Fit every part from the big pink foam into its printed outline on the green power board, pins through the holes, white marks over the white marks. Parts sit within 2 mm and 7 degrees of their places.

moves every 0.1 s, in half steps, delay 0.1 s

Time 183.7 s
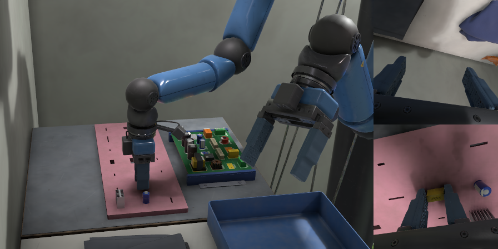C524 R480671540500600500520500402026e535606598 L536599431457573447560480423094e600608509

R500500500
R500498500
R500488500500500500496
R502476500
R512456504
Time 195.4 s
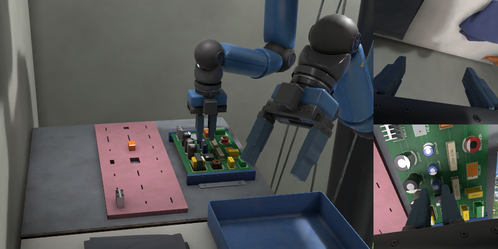C524 R518658579500600501598500519021e570617635 L536599431457573447560480423094e600608509

R452500442
R437500423
R427498411
R424498405500498502500
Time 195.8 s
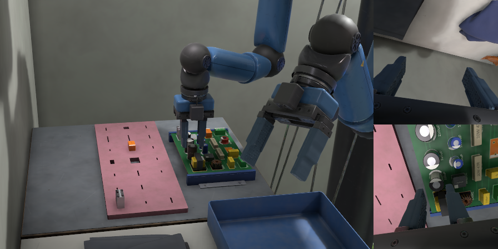C524 R506658565501600500598499519034e556616620 L536599431457573447560480423094e600608509

R422498403
R422498403498498500500
R422498405
R422500407
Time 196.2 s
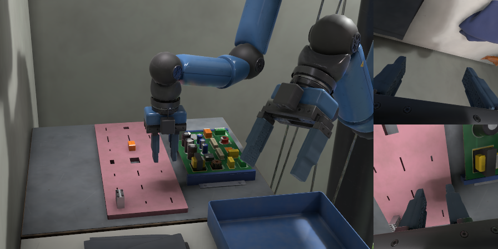C524 R489658543501600501598499521034e539608600 L536599431457573447560480423094e600608509

R425502409
R435510421
R446518436
R464520457498498502500
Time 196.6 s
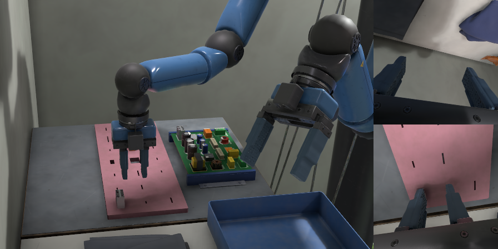C524 R473660525501600501598499521034e524593582 L536600431457573447560480423094e600608509

R479516473
R490510490
hold
hold
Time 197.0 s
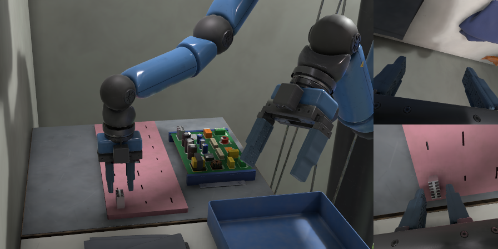C524 R469663519500600500598500522034e520587578 L536600431457573447560480423094e600608509

R500500500
hold
R500502500
R500508500
